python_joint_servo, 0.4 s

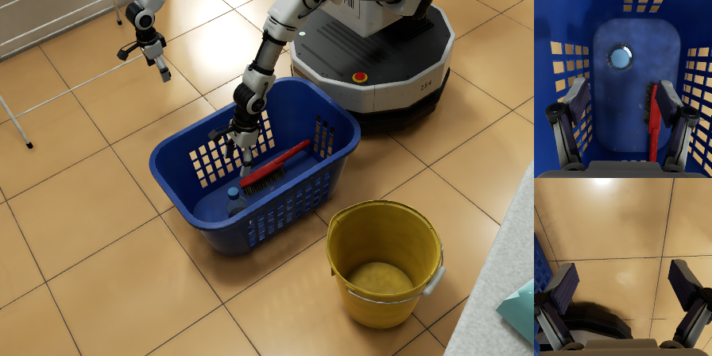R joints 118 0 67 0 -51 0, 679 -248 309, 0 0 -100, 0 -100 0, 96. L joints 124 -2 88 3 -15 -2, 687 231 291, 35 0 -93, -2 -100 0, 74. Torso joints 39. Camera 1088 1188 1467, -29 -57 -77, -82 56 -11
right.servo_j([2.066, 0.000, 1.174, -0.001, -0.889, 0.001])
right.gripper.move(0.096)
left.servo_j([2.156, -0.039, 1.529, 0.052, -0.259, -0.035])
left.gripper.move(0.074)
torso.move(0.039)

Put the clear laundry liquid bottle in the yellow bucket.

right.servo_j([2.074, 0.000, 1.175, -0.001, -0.895, 0.001])
left.servo_j([2.165, -0.039, 1.531, 0.050, -0.266, -0.034])
torso.move(0.020)
